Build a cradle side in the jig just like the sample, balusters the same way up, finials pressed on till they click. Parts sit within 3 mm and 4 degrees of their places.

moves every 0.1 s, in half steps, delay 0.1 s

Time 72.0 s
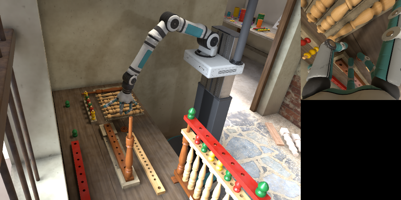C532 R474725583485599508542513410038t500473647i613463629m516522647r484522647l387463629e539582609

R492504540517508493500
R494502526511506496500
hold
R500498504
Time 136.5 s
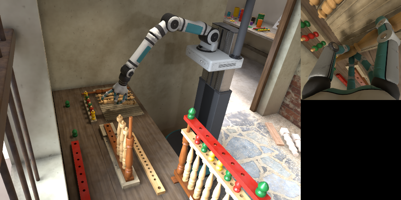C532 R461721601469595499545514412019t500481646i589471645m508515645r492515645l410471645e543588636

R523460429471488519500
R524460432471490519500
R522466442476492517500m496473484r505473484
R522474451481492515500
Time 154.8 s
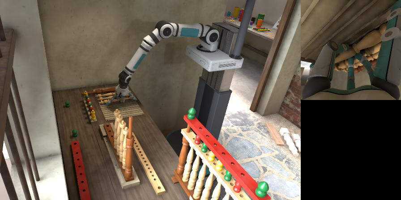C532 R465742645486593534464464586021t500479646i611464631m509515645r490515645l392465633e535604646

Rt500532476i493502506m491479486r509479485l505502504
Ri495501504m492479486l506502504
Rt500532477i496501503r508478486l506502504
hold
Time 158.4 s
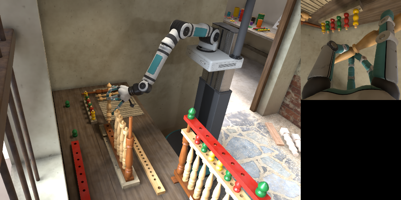C532 R454700577411544513456429445019t500479646i599467640m509514645r492514644l407469644e556594615

R502480454517470515500
R505480453517470515500
R506482452517470515500m507476490r492475489
R508482451517472515500
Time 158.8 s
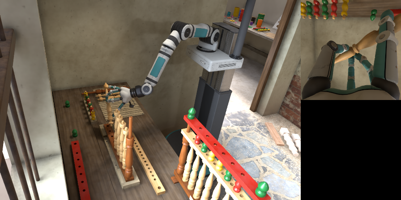C532 R454696566406534498478434428019t500479646i599467640m509514645r492514644l407469644e558595614

R508484453516472517500
R509486453516470517500
R511488454516470517500
R513486455516470517500
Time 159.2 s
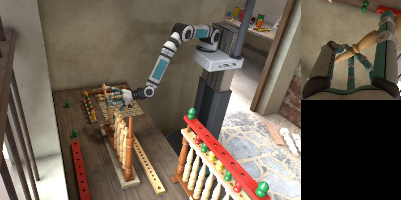C532 R455693554405524482501443418020t500479646i599467640m510514645r491514645l407469644e558597612

R515488456516470517500
R517490457515472519500
R518492458515472519500
R520494459515470519500
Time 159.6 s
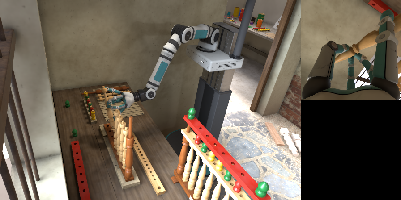C532 R458691543408516464526456414020t500479646i599467640m510514645r491514645l407469644e558600612

R521492461515470519500
R522496464515470519500
R524498465515470519500
R525500468515472520500
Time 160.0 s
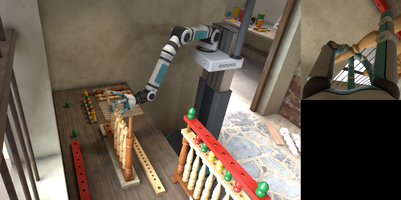C532 R462690533416509446550472418020t500479646i599467640m510514645r491514645l407469644e557602612

R524498469513472520500t500534473m506476489r491475490
R526502470513470520500
R526506475513470520500
R520508477510476516500r496475487
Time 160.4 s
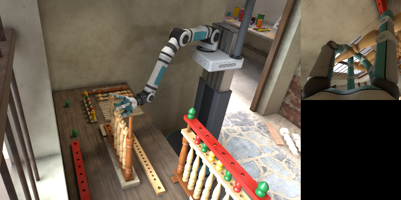C532 R468690525429505430569489429022t500479646i599467640m511514645r488514646l407469644e556606613

R509508478507482512500
R500512482505490509500
R493510488501496503500
R496506494
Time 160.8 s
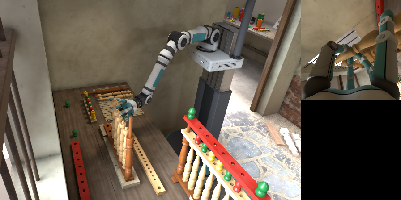C532 R470693519438503421579501438022t500479645i599467640m511514645r487514646l407469644e554611614

hold
Rt500534473r498475487
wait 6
R501496503
hold
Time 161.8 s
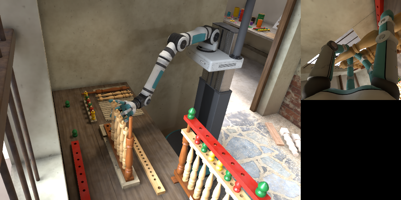C532 R470694518439503421579500439022t500479645i599467640m511514645r487514646l407469644e554613614

hold
hold
R504498502
R505500503r499475487
R505502503
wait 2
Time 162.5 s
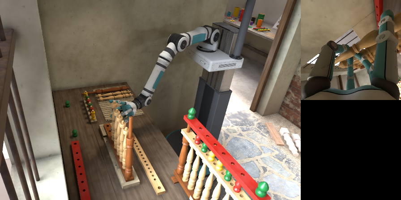C532 R470695518439503421579500439022t500479645i599467640m511514645r488514646l407469644e555614613

R503496504
hold
hold
R501496503
hold
Rr500475486
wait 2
R504500502
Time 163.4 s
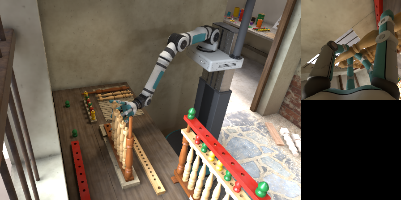C532 R470695518439503421579500439022t500479645i599467640m511514645r488514646l407469644e555613613

R504504502
R503508504
R501508503
R501508503
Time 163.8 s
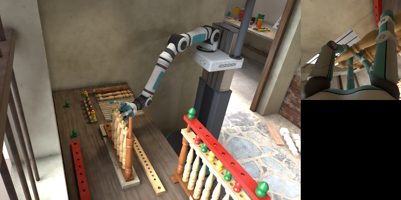C532 R471696518439503421579500439022t500479645i599467640m511514645r488514646l407469644e555615613

R503506504
R503502504
R501500503
hold
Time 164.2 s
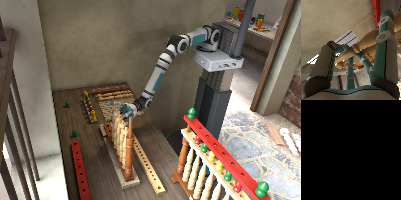C532 R471698518439503421579500439022t500479645i599467640m511514645r488514646l407469644e555617613

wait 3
Rt499534473r501475486
hold
hold
R500502504t499530478m508480493r498478490
R497506505498498499500t499526482m508485495r497481492
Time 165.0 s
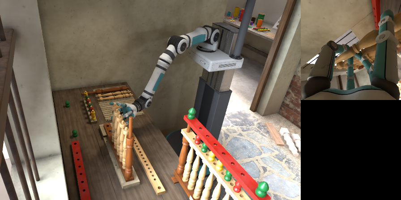C532 R471698518439503421579500439022t500479645i599467640m511514645r488514646l407469644e555617613

R497506505497498496500t499524485m507487496r498484493
R499504506t500517490m499493497r503491496
Rt500506497m500496498r500495498
R501498503t500499500m499499499r500499499
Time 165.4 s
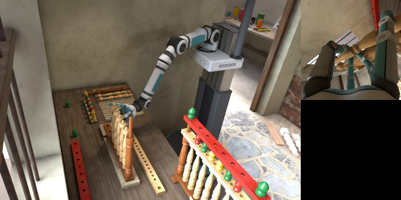C532 R470700519439503420580498439024t500480645i599467640m514515647r488516647l407469644e554619614

Rt500499500m499499499r499499499
Rt500499500m500500499
Rm501500500r499500500
Rt500498499m502502500r498502500
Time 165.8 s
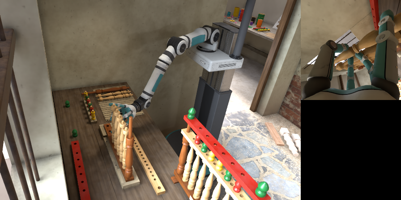C532 R470700519440503420580498439027t500477646i599467640m513516646r487516646l407469644e554619614

Rt500493500i504499497m506507500r494507500l494498496
Rt500491500i507498495m505508500r495508500l489497493
Rt500495501i507498494m503506500r497506500l488496492
Rt500499501i507498494l489497492
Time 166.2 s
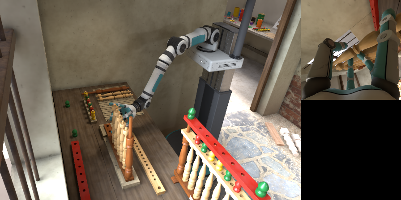C532 R470700519440503420580498439040t500470646i602466638m517521646r483522646l402468641e554619614

Ri507498494l492498494
Rt500501500i506498495m499500500
Rl496498496
Ri502500498
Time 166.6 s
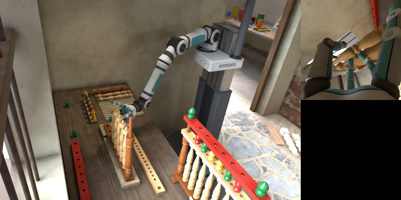C532 R470700519440503420580498439045t500469647i611464631m518524646r482524646l391465632e554619614

Ri501500499
Rl499500499
Ri502499497l499500499
R504498506
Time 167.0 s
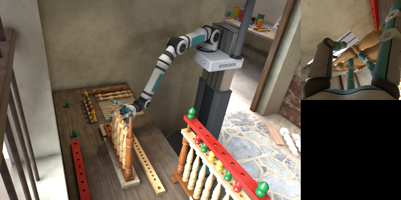C532 R470700519440503420580498439044t500470646i611464631m517524646r482524646l388463630e554619614

R509496513i503499497
R515496523
R526496537
R531496551501500498500t500502500i502499498m499499500r501499500
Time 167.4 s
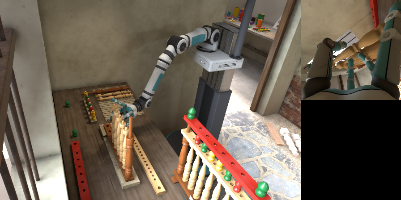C532 R472700521439503420580498439044t500470646i611464631m517524646r482524646l387463629e554617614

R527498564505502494500
R515504574512506490500t500508497i499500500m496495498r504495498l503501503
R498510586520510485500t500501500i501500499m499499500r501499500l500501500
R485516595526512479500t500502499m499498499r501498499
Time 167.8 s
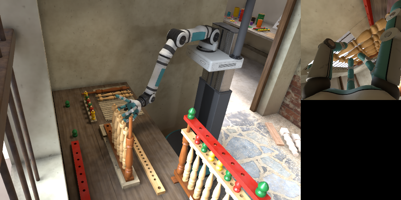C532 R477701534438509422578497438039t500473646i611464631m516522646r483523646l388463630e553606616

R478516600527512477500t500497501m501502501r499502501l499500499
R477516602527514476500t500500501m500500501r500500501
R474516603527514476500t500505498i500500499m497496498r503496498l503500503
R473516602527514476500t500499501i501500499m501501501r500500501l502500501
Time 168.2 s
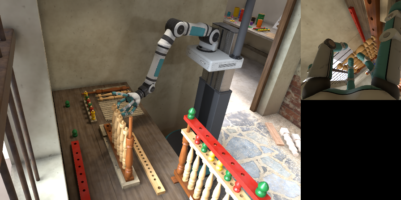C532 R473706555435534432572498430038t500473646i610464631m516522646r484522646l388464629e549592624

R473518602527514476500i504499496r499501501l499500499
R473516600527516476500i504499496
R474518599527516476500m501501500l496499496
R473518596527514476500i504498496
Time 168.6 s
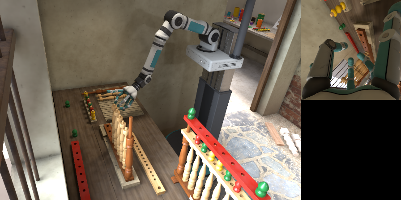C532 R467710577437558448563500423038t500473647i609465632m516522647r484522647l390465632e547583633

R473518596527514476500i504498496
R474518594526514475500
R475520592527514473500i503499497
R476518591527514473500
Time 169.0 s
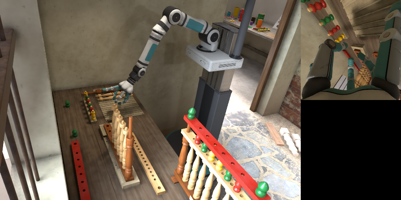C532 R462716598445577468556505417039t500472647i611464631m516522646r484522647l390465632e544580641

R478518587527514473500
R478518587525514472500
R475516588525514472500
R478514587524514474500
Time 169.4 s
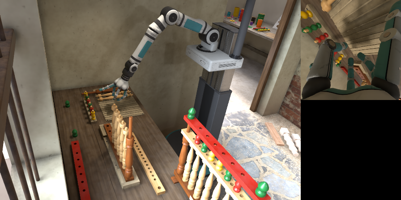C532 R458721617461591489548510413039t500472647i611464631m516522646r484522647l390465632e541583647

R478514583524514474500
R478512578524514474500
R478510569521514475500
R481508557519512480500
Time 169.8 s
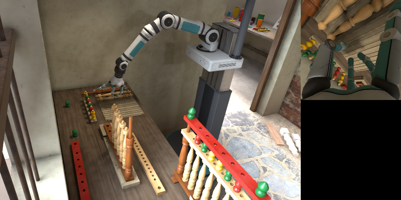C532 R453724635480598508542516411039t500472647i611464631m516522646r484522647l390465632e536592651

R486504542512510488500
R492500525507506495500
R497498510504502497500
hold
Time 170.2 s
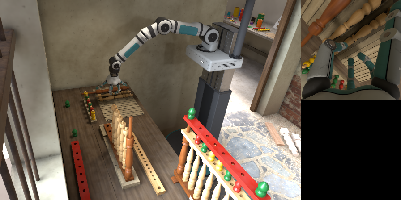C532 R450725645491598518537520410039t500472647i611464631m516522646r484522647l390465632e533601654

R502500501
hold
hold
hold
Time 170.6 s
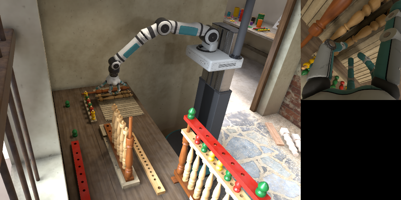C532 R450726645492598519538521410039t500472647i611464631m516522646r484522647l390465632e533601654

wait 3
R502498501
hold
hold
R501506503
R500514504
R498528508
R497538510
R497544512
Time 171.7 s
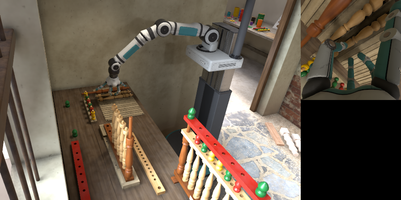C532 R449729646492598519538521410039t500472647i611464631m516522646r484522647l390465632e532605654

R497542512
R497536510
R498530508
R500520504
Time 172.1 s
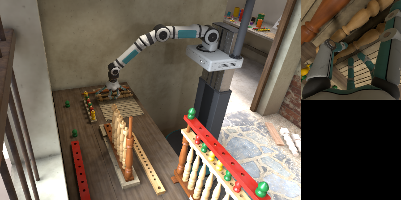C532 R448738648492598519538521410039t500472647i611464631m516522646r484522647l390465632e531614655

R503512504
hold
hold
hold
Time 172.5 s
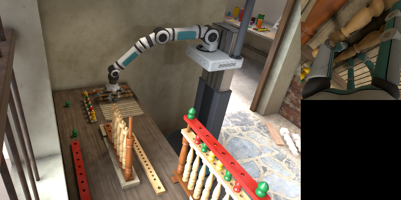C532 R448742649492598519538521410039t500472647i611464631m516522646r484522647l390465632e531617655

Rt500504500m498498500r502497500l497499497
Rt500508500m496495500r504494500
Rt500510500m494492500r506492500
Rt500506500m493491500r506491500
